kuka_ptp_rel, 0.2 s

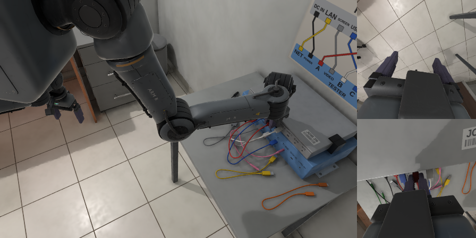R joints 3 14 66 83 -53 -83 40, 282 -671 904, 13 -17 -98, -80 -60 0, 15. L joints -23 13 -37 110 37 -82 2, 219 122 820, 0 0 -100, 0 -100 0, 94. Torso joints 576. Base. Camera -342 -443 1604, 63 12 -77, 19 -98 1

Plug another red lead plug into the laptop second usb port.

R: PTP_REL {A1 0.01, A2 1.49, A3 -0.64, A4 -1.43, A5 -1.19, A6 1.17, A7 1.84}
R: GRIP(0.0)
L: PTP_REL {A1 0.00, A2 -0.09, A3 0.10, A4 -0.09, A5 -0.06, A6 0.06, A7 -0.06}
SET_base({forward -0.2, left 0.3, turn_left -0.02})
